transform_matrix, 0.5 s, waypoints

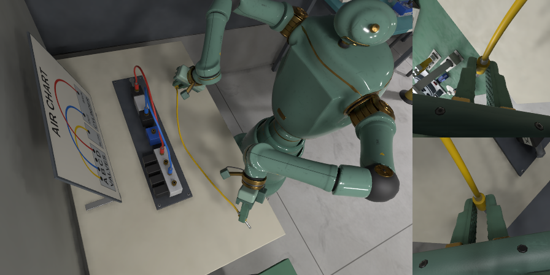R 592 -204 102, 24 -52 -82, 77 -41 49, 14. L 587 345 102, 24 53 -82, -76 -41 -49, 14. Base. Camera 899 412 875, -35 -40 -85, -90 41 18
right matrix: 0.586 0.772 0.245 0.592 0.751 -0.405 -0.521 -0.204 -0.303 0.489 -0.818 0.102; gripper: 0.014
left matrix: 0.597 -0.765 0.242 0.587 -0.743 -0.414 0.526 0.345 -0.303 -0.494 -0.815 0.102; gripper: 0.014
base: 0.000 0.000 0.000

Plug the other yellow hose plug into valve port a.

right matrix: 0.634 0.485 0.602 0.652 0.722 -0.649 -0.238 -0.189 0.275 0.586 -0.763 0.141; gripper: 0.000
left matrix: 0.638 -0.469 0.611 0.650 -0.717 -0.652 0.248 0.306 0.282 -0.596 -0.752 0.142; gripper: 0.000
